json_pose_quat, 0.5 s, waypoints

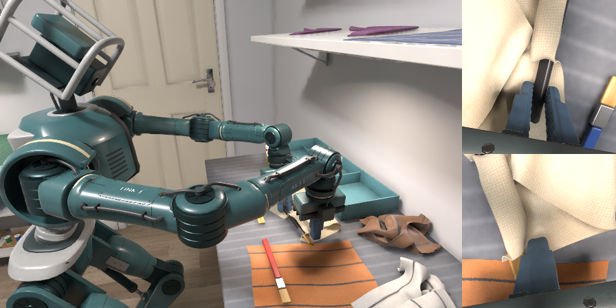R 600 -199 14, 0 10 -99, 99 10 1, 0. L 560 -70 17, 3 -21 -98, -99 -11 0, 15. Base. Camera 345 -774 498, 9 92 -39, 99 -13 -7
{"right": {"position": [0.600, -0.199, 0.014], "rotation": [0.034, -0.669, -0.741, -0.039], "gripper": 0.000}, "left": {"position": [0.560, -0.070, 0.017], "rotation": [0.069, 0.742, -0.662, 0.080], "gripper": 0.015}, "base": [0.000, 0.000, 0.000]}

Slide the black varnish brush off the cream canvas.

{"right": {"position": [0.600, -0.200, 0.013], "rotation": [0.034, -0.669, -0.741, -0.038]}, "left": {"position": [0.559, -0.057, 0.017], "rotation": [0.069, 0.743, -0.661, 0.079], "gripper": 0.009}}
